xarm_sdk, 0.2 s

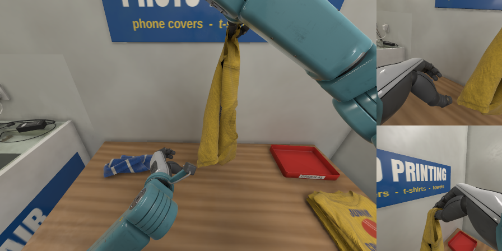R 603 -121 598, 81 5 -58, 35 -83 42, 0, tips 15 38 125, 22 49 125, 4 45 125. L 494 30 246, 64 -52 -57, -69 -71 -12, 58, tips 15 -10 124, 21 -83 125, 4 -83 125. Base. Head 0 33. Camera 150 0 604, 84 0 -55, 0 -100 0
right.set_servo_cartesian([602.8, -121.2, 598.4, 144.0, -43.9, 49.6])
right.set_gripper_position(0)
right.move_thumb(15.0, 37.7, 125.1)
right.move_index(21.5, 49.1, 125.3)
right.move_middle(4.1, 45.3, 124.5)
left.set_servo_cartesian([494.2, 30.1, 245.6, -168.1, -54.1, -53.6])
left.set_gripper_position(511)
left.move_thumb(15.5, -10.2, 124.4)
left.move_index(21.1, -83.0, 125.3)
left.move_middle(4.0, -82.9, 125.2)
base.move(0.0, 0.0, 0.0)
head.move(0.0, 33.1)

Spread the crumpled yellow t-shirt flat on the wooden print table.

right.set_servo_cartesian([605.8, -120.3, 597.4, 144.0, -43.9, 45.1])
right.move_thumb(20.2, 75.5, 104.5)
right.move_index(18.0, 23.8, 111.2)
right.move_middle(5.8, 35.1, 118.2)
left.set_servo_cartesian([494.1, 17.2, 244.6, -171.3, -58.5, -46.5])
left.set_gripper_position(510)
left.move_thumb(15.5, -10.4, 124.4)
left.move_index(21.1, -82.8, 125.3)
left.move_middle(4.0, -82.8, 124.5)
base.move(-0.1, -0.3, 0.0)
head.move(0.1, 33.2)
